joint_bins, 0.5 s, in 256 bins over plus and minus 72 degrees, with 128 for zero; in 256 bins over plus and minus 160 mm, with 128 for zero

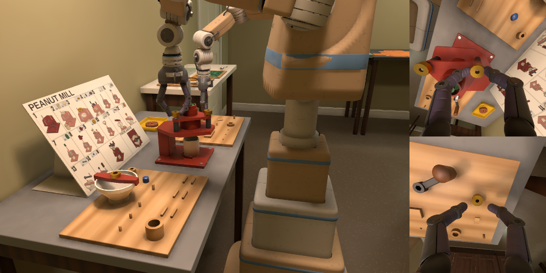R joints 94 40 -129 84 -53 5 -140, 409 -372 66, 0 0 -100, 10 -100 0, 38, tips 0 -28 146, 0 27 147. L joints 106 -2 -115 85 -65 17 29, 394 67 186, 0 0 -100, 84 53 0, 20, tips 0 18 146, 0 -19 146. Torso joints 522. Base. Camera 64 969 478, 23 -90 -37, -97 -24 -2

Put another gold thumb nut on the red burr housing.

128 128 128 128 128 128 128 79 128 128 128 128 128 128 128 128 127 129 129 128 121 11 128 127 127 128 130 128 128 128 128 128
